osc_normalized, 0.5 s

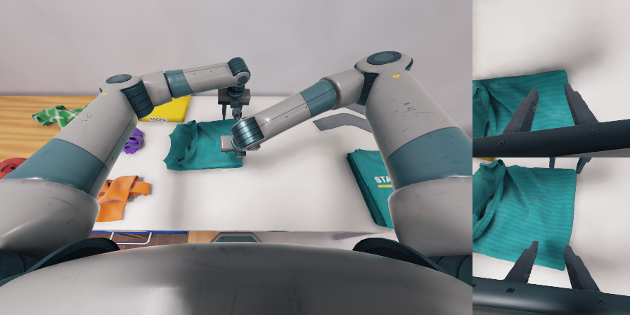R 510 10 892, 43 15 -89, 13 -99 -11, 52. L 712 28 890, 22 13 -97, 10 -99 -11, 52. Base. Head 0 57. Camera 127 -1 1435, 54 0 -84, 0 -100 0

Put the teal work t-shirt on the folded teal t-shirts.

[0.004, -0.065, -0.037, -0.002, 0.011, 0.000, 0.19, -0.005, -0.052, -0.038, 0.000, 0.017, 0.010, 0.18, 0.000, 0.000, 0.000, 0.000, 0.000]
